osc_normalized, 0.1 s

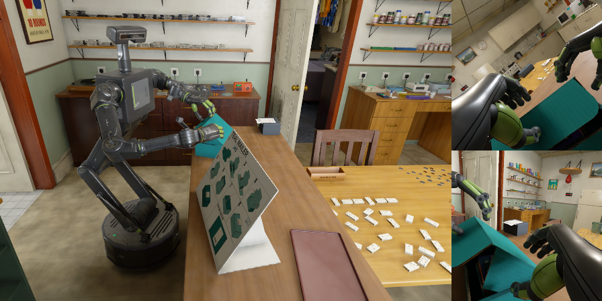R 539 -113 1004, -11 73 -67, 66 56 50, 60, tips 15 9 124, 21 85 125, 4 84 125, -13 82 122, -28 81 109. L 471 3 1052, 53 -8 -84, -83 13 -54, 46, tips 15 -17 124, 21 -78 125, 4 -77 125, -13 -78 122, -27 -81 109. Base. Camera 927 -1284 1538, -23 87 -44, 96 27 3

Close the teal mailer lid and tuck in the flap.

[0.072, 0.016, 0.023, -0.093, 0.001, -0.012, -0.03, 0.005, 0.031, 0.000, 0.000, 0.006, 0.000, 0.000, 0.007, 0.000, 0.000, 0.000, 0.000, 0.000, 0.000, 0.000, 0.000, 0.000, 0.000, 0.000, 0.000, 0.000, 0.02, 0.000, 0.000, 0.000, 0.000, 0.000, 0.000, 0.000, 0.000, 0.000, 0.000, 0.000, 0.000, 0.000, 0.000, 0.000, 0.000, 0.000, 0.000]
